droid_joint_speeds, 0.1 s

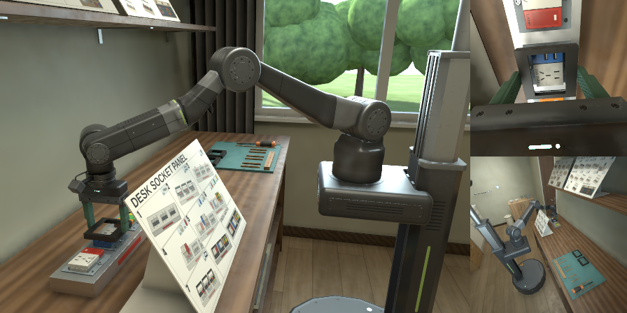R joints -34 76 33 0 71 124, 703 357 87, 0 0 -100, 100 0 0, 85. Torso joints 520. Base. Camera 215 1068 541, 20 -93 -32, -98 -21 0

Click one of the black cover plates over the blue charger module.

[-0.01, 0.09, -0.01, 0.00, -0.08, 0.01, 0.32, -0.001, 0.000, 0.000, 0.00]
